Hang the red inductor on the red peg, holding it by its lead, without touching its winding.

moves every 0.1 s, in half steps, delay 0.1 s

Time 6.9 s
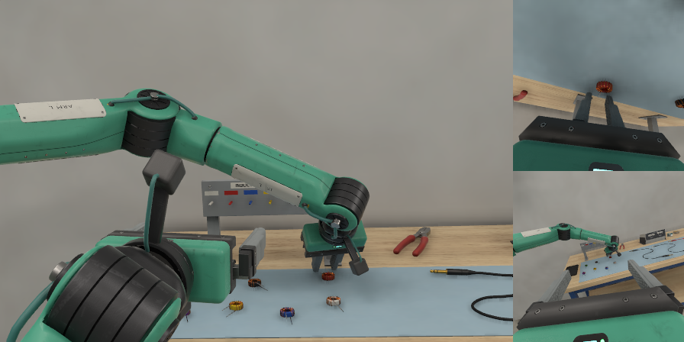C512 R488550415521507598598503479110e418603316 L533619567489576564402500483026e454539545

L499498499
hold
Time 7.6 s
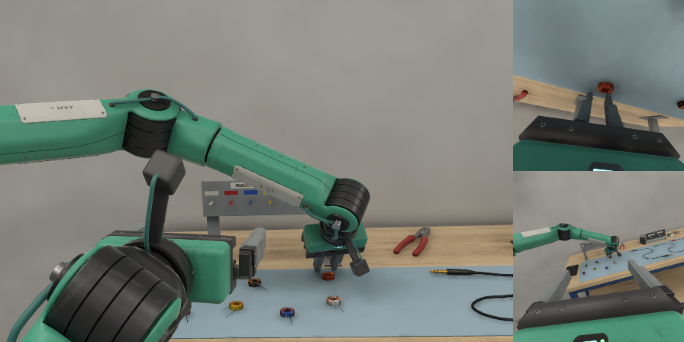C512 R488550415521507598598503479110e418603316 L533619567489575565402500483023e454539545

L497498497500500500497
hold
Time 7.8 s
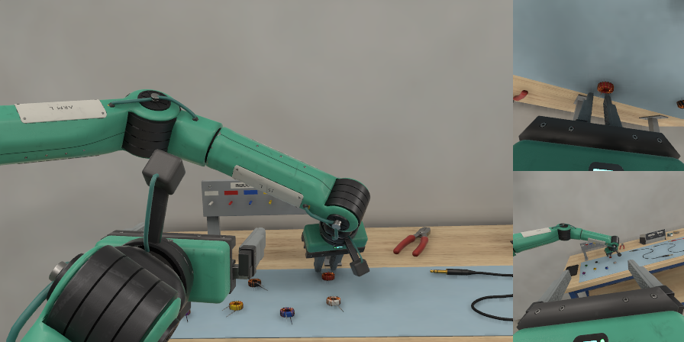C512 R488550415521507598598503479110e418603316 L533619567489575565402500483017e454539545

L497496500500500500497
hold
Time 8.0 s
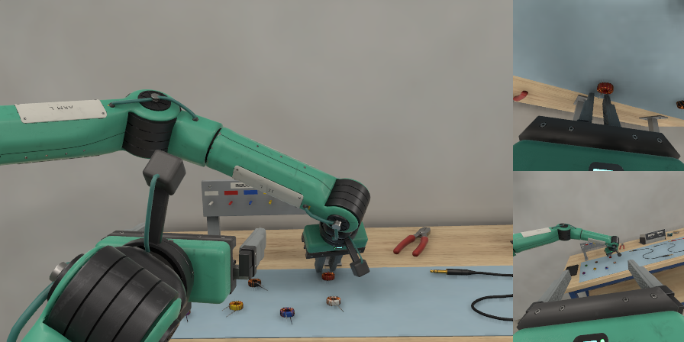C512 R488550415521507598598503479110e418603316 L533619567489575565402500483014e454539545

L499496499500500500497
hold
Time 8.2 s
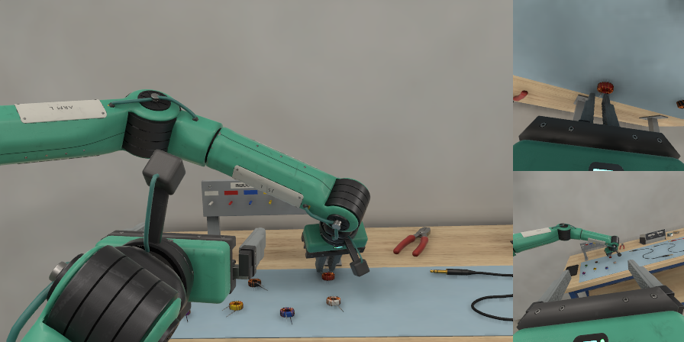C512 R488550415521507598598503479110e418603316 L533619567488575565402500483014e454539545

L496498498500500500497
L496498498
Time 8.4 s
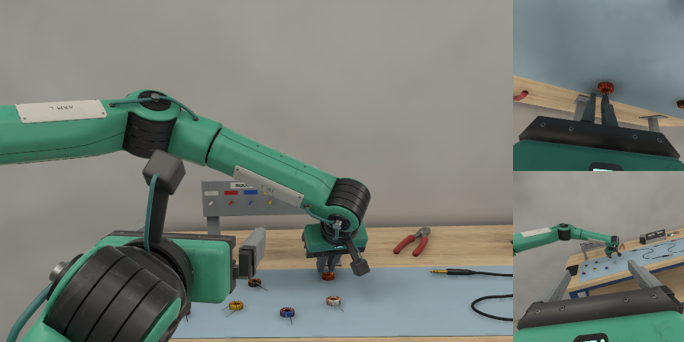C512 R488550415521507598598503479110e418603316 L533619567488575565402500483011e454539545

L497498500501500499497
hold
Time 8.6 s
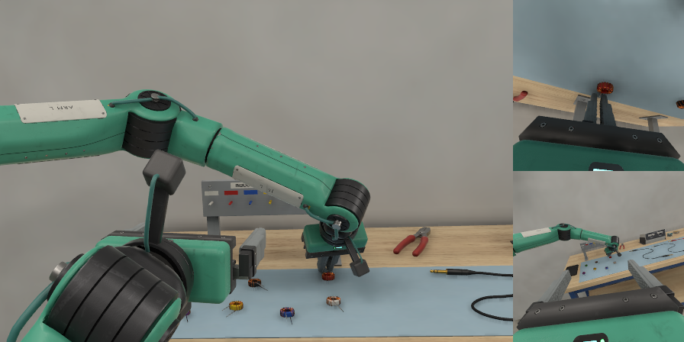C512 R488550415521507598598503479110e418603316 L533619567488575565402500483001e454539545

L499496499
L496488498
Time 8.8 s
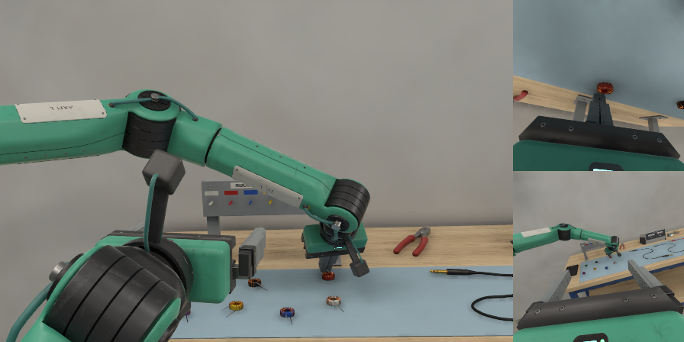C512 R488550415521507598598503479110e418603316 L533619567489575565402500483000e454539545

L493480498
L485466498
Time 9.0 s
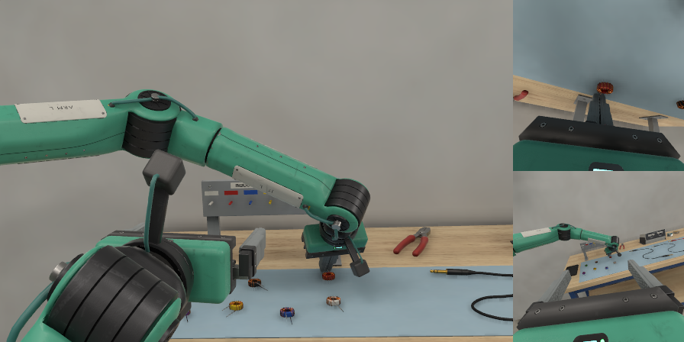C512 R488550415521507598598503479110e418604316 L533619567489575565402500483000e454539545

L475458496
L475462496
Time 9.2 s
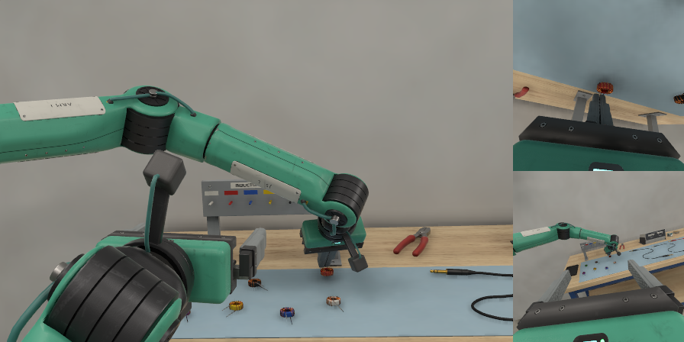C512 R488550415521507598598503479110e418603316 L531615567489575565401500483000e452535549

L479476497
L490488498
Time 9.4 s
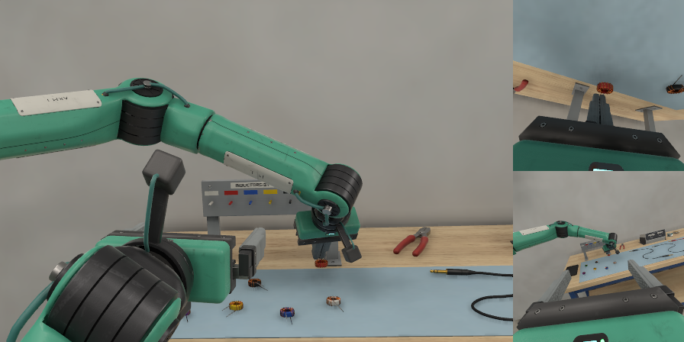C512 R488550415521507598598503479110e418604316 L528611566489575565401501483000e450533551

L496494498
hold
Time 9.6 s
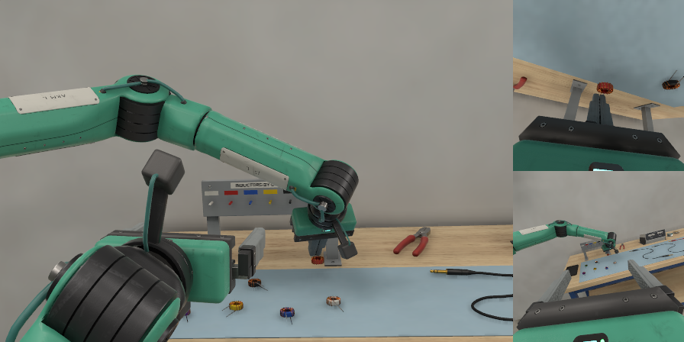C512 R488550415521507598598503479110e418604316 L528611566489575565401500483000e450533551

hold
L491494492494492500500
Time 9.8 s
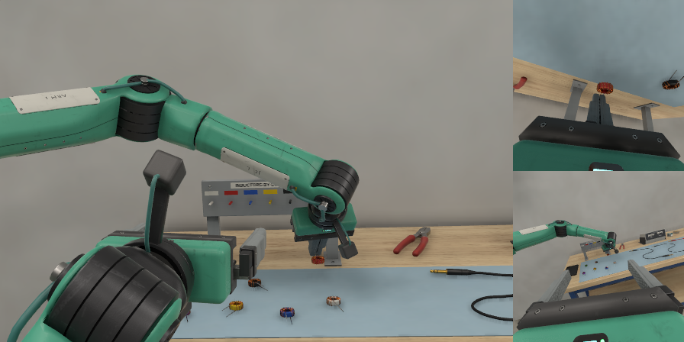C512 R488550415521507598598503479110e418604316 L528611566489575565402500483000e450533551

L482490483489480499500
L470482473483464496500
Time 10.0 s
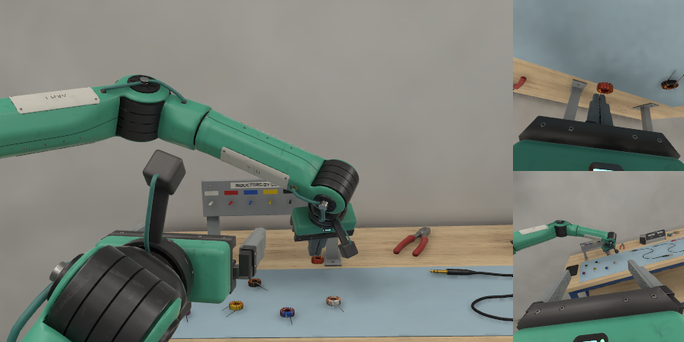C512 R488550415521507598598503479110e418603316 L527610566487576564402500481000e450533551

L458478462475450493500e494494508
L449476458471442488500e480488523
